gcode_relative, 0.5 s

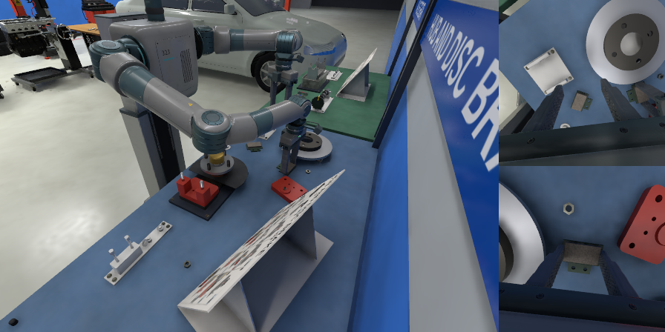R 636 22 20, 0 0 -100, -14 -99 0, 66. L 501 201 180, 0 0 -100, 92 -38 0, 71. Base. Camera 838 -722 607, -36 70 -62, 88 48 2

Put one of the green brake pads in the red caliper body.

T1 G91 G1 X-21.2 Y-69.6 Z72.3 A-0.1 B-0.1 C21.3 S55.5
